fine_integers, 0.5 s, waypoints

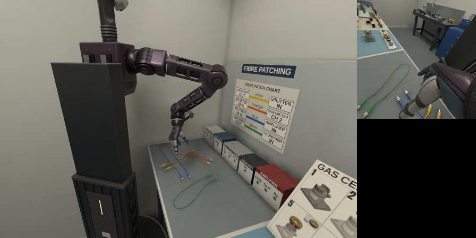R 70 -330 163, -5 -45 -89, -91 39 -15, 61, tips 13 -11 103, 13 89 104, 5 37 63, -8 34 56, -18 32 50. Base. Camera -638 -478 576, 92 22 -34, 24 -97 1
6991,-33027,16302,14972,-23706,5237,6067,1271,-1061,10321,1283,8878,10389,501,3655,6257,-830,3387,5569,-1765,3230,5032,0,0,0

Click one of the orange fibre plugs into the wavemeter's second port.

10618,-35228,14302,16089,-22806,5126,4073,1275,245,9779,1282,7230,9457,503,3654,6247,-852,3418,5575,-1805,3191,5105,34,-3,3
